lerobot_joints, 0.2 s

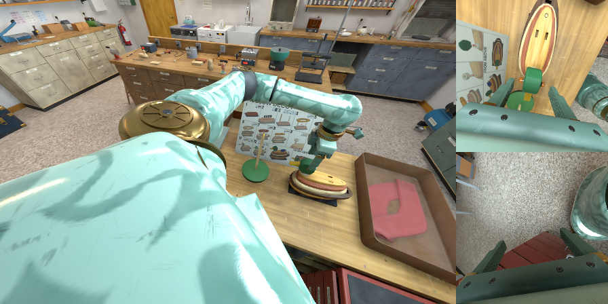R joints -39 0 8 104 19 -101 36, 16 -340 734, -37 -26 -89, 9 94 -31, 110. L joints 80 51 -87 93 113 -100 32, 484 296 1038, 0 -1 -100, -65 -76 1, 70. Torso joints 447. Base. Head 69 48. Camera 62 73 1482, 24 62 -75, 93 -36 0
{"right_j1.pos": -38.8, "right_j2.pos": -0.1, "right_j3.pos": 8.2, "right_j4.pos": 104.4, "right_j5.pos": 18.7, "right_j6.pos": -100.7, "right_j7.pos": 36.5, "right_grip.pos": 100, "left_j1.pos": 80.4, "left_j2.pos": 51.3, "left_j3.pos": -87.1, "left_j4.pos": 93.0, "left_j5.pos": 113.0, "left_j6.pos": -100.1, "left_j7.pos": 32.2, "left_grip.pos": 64, "t1.pos": 447.4, "forward.pos": 0.0, "left.pos": 0.0, "turn_left.pos": 0.0, "pan.pos": 69.2, "tilt.pos": 48.4}

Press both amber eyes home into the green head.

{"right_j1.pos": -38.8, "right_j2.pos": -0.1, "right_j3.pos": 8.2, "right_j4.pos": 104.4, "right_j5.pos": 18.7, "right_j6.pos": -100.8, "right_j7.pos": 36.5, "right_grip.pos": 100, "left_j1.pos": 79.3, "left_j2.pos": 51.2, "left_j3.pos": -86.9, "left_j4.pos": 92.7, "left_j5.pos": 111.7, "left_j6.pos": -98.9, "left_j7.pos": 31.3, "left_grip.pos": 64, "t1.pos": 447.4, "forward.pos": 0.1, "left.pos": 0.0, "turn_left.pos": 0.0, "pan.pos": 69.1, "tilt.pos": 48.4}
